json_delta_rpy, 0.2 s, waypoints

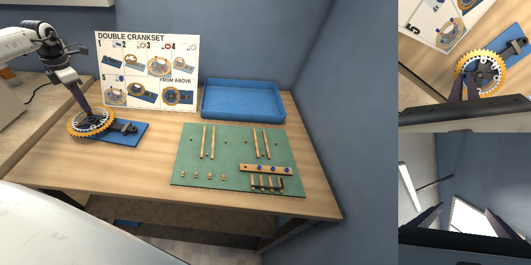R 384 -15 1883, 63 71 32, 44 2 -90, 128. L 453 633 934, 0 0 -100, -36 -93 0, 12. Base. Head 22 48. Camera 142 30 1359, 62 26 -74, 38 -92 0

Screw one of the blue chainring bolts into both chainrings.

{"right": {"position": {"x": 1.0, "y": 0.3, "z": -0.3}}, "left": {"position": {"x": 1.6, "y": -1.7, "z": -0.9}, "rotation": {"roll": 0.0, "pitch": 0.0, "yaw": -26.5}, "grip": 0.06}}
